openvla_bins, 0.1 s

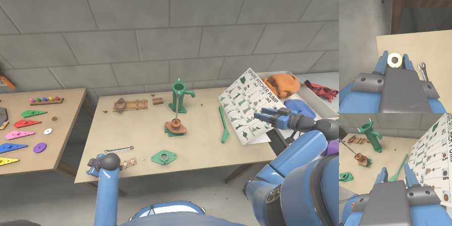R 441 1 665, -45 -25 86, 85 -41 33, 48. L -399 281 711, -69 35 64, 19 -76 62, 41. Base. Camera 786, 0 -63 -78

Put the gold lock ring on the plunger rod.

128 128 128 128 128 128 130 139 113 123 126 135 136 97 128 128 128
